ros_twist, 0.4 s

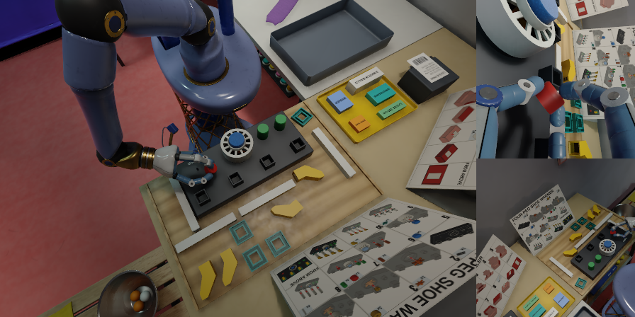R 403 -155 115, 50 80 -34, 82 -31 48, 23, tips 0 -23 147, 11 7 143, -19 13 146. Base. Camera 670 -166 726, -37 14 -92, 48 87 -6

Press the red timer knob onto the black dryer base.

twist: {linear: {x: -0.006, y: 0.017, z: -0.036}, angular: {x: 0.11, y: -0.06, z: 0.02}}
gripper: {position: 0.008}
thumb: {thumb_x: 0.000, thumb_y: 0.000, thumb_z: 0.000}
index: {index_x: 0.000, index_y: 0.000, index_z: 0.000}
middle: {middle_x: -0.002, middle_y: -0.005, middle_z: 0.000}
cmd_vel: {linear: {x: 0.000, y: 0.000}, angular: {z: 0.000}}
